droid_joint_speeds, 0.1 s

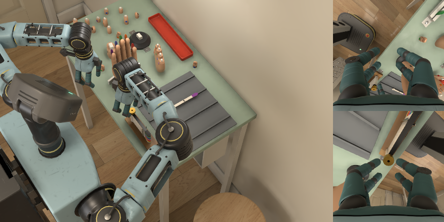R joints 95 -13 -99 75 100 -78 -121, 365 170 870, -4 7 -100, -88 -47 0, 31, tips 19 -24 131, 19 24 131, -19 23 131, -19 -23 131. L joints 105 96 -104 137 90 -92 -104, 321 336 895, 0 0 -100, 82 57 0, 35, tips 19 25 131, 19 -26 131, -19 -26 131, -19 26 131. Torso joints 626. Base. Camera -35 -615 2227, 31 43 -85, 80 -59 -1

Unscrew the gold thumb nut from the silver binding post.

[0.11, 0.00, -0.11, 0.05, -0.14, 0.09, 2.35, 0.73, 0.000, 0.000, 0.000, 0.000, 0.000, 0.000, 0.000, 0.000, 0.000, 0.000, 0.000, 0.000, 0.00, 0.00, 0.00, 0.00, 0.00, 0.00, 0.00, 0.69, 0.000, 0.000, 0.000, 0.000, 0.000, 0.000, 0.000, 0.000, 0.000, 0.000, 0.000, 0.000, 0.000, 0.000, 0.000, 0.00]
